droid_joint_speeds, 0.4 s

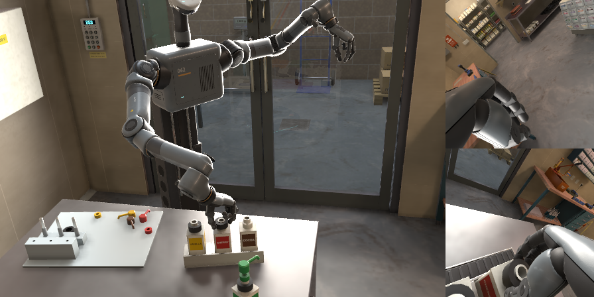R joints 49 40 -35 56 93 -83 -81, 635 -255 1030, -1 0 -100, -3 100 0, 40, tips 16 17 124, 26 72 125, 6 73 125, -13 40 66. L joints -25 81 54 118 74 -91 37, 427 539 1379, 0 0 -100, -90 -44 0, 5, tips 17 -36 124, 24 -57 125, 6 -57 125, -13 -40 67. Torso joints 855. Base. Camera 1709 -929 1906, -75 49 -43, 57 82 -7

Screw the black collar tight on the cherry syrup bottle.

[-0.71, 0.38, 0.04, 1.24, -0.91, 1.10, 2.41, 0.78, 0.005, 0.054, -0.016, -0.003, -0.030, -0.007, 0.000, -0.027, -0.012, 0.001, -0.002, -0.011, 0.00, 0.01, -0.02, -0.02, 0.00, 0.02, -0.01, 0.95, 0.000, 0.000, 0.000, 0.000, 0.000, 0.000, 0.000, 0.000, 0.000, 0.000, 0.000, 0.000, 0.000, 0.000, 0.000, 0.000]
